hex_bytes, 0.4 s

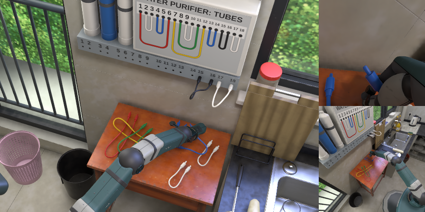R 246 1623 1143, -2 96 26, 83 -13 54, 0, tips 12 40 125, 21 45 124, 6 45 63. Base. Camera 1649, 3 78 63, 100 -4 0

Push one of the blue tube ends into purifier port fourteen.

84A86585F8A07FB83DFFF800800800800800800800800800800800800
